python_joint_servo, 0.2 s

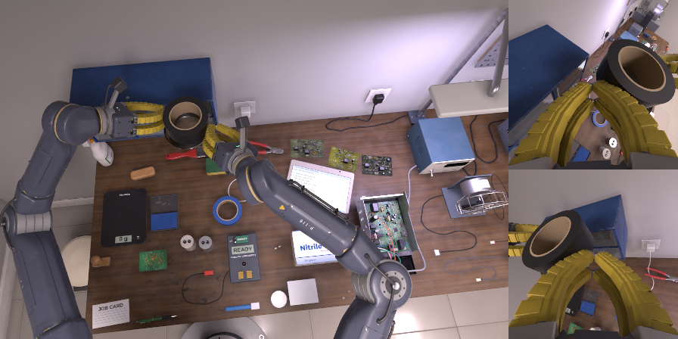R joints 94 9 -76 89 -132 53 53, 681 229 504, 50 76 -42, 58 -65 -50, 0. L joints 68 57 -29 100 -119 91 -6, 671 366 509, 66 -52 -54, -39 -85 35, 0. Camera 322 -41 1312, 35 15 -93, 39 -92 0
right.servo_j([1.649, 0.154, -1.333, 1.555, -2.296, 0.929, 0.930])
right.gripper.move(0.000)
left.servo_j([1.186, 0.999, -0.505, 1.742, -2.084, 1.582, -0.104])
left.gripper.move(0.000)

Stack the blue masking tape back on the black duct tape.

right.servo_j([1.692, 0.070, -1.325, 1.416, -2.288, 0.936, 0.914])
left.servo_j([1.311, 0.934, -0.574, 1.556, -2.056, 1.633, -0.258])
